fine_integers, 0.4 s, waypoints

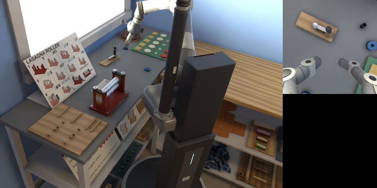R 746 29 991, 12 27 -95, 83 -56 -5, 37, tips 0 -31 176, 30 125 157, 0 29 178, -30 123 158. Base. Camera -829 659 1870, 71 -35 -62, -39 -92 8
74610,2870,99122,-25931,-13696,-3586,3698,0,-3107,17553,3034,12459,15690,0,2921,17794,-3034,12323,15838,0,0,0

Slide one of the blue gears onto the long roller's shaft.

84589,-1340,94577,-24624,-15005,-4896,3767,0,-3136,17546,3034,12432,15698,0,2939,17802,-3034,12498,15653,18,2,-1
